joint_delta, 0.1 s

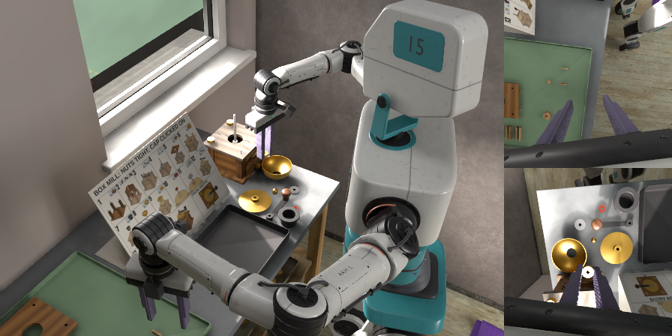R joints 85 64 -86 111 -93 90 -103, 425 -305 131, 1 0 -100, 50 87 0, 23. L joints 124 62 -121 90 -74 90 -67, 470 400 227, 0 0 -100, -100 3 0, 64. Torso joints 375. Base. Camera 137 1009 1215, 18 -74 -65, -97 -24 0

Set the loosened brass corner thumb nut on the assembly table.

R462565497599480475790477 B500500500
